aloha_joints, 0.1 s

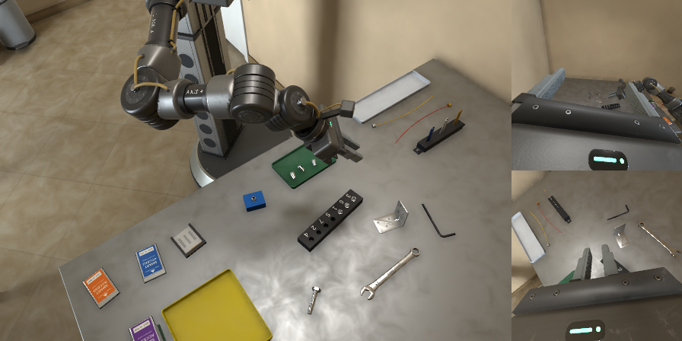R joints 28 67 -11 95 -68 -7 -110, 568 -502 184, 62 31 -72, 45 -89 0, 20. L joints 141 5 -95 136 -58 -53 5, 423 -104 547, 70 -71 -7, -72 -70 -3, 110. Torso joints 778. Camera 637 -1060 862, -30 52 -80, 92 38 -9
[2.460, 0.096, -1.660, 2.380, -1.012, -0.917, 0.094, 1.00, 0.491, 1.166, -0.194, 1.656, -1.179, -0.115, -1.925, 0.18, 0.778]

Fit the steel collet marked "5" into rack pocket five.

[2.459, 0.097, -1.659, 2.381, -1.011, -0.918, 0.092, 1.00, 0.640, 1.077, -0.360, 1.473, -1.257, -0.205, -2.013, 0.18, 0.778]
